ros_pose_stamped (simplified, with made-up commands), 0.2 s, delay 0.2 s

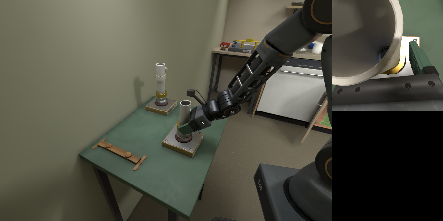R 442 -222 104, 78 -4 -63, -5 -100 -1, 74. Camera 404 302 513, 18 -82 -55, -98 -21 -1
pose: {position: {x: 0.4418, y: -0.2217, z: 0.1036}, orientation: {x: 0.902, y: -0.024, z: 0.430, w: 0.008}}
gripper: {position: 0.0741}

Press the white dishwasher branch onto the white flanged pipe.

pose: {position: {x: 0.4421, y: -0.2220, z: 0.1238}, orientation: {x: 0.902, y: -0.033, z: 0.431, w: 0.011}}
gripper: {position: 0.0811}
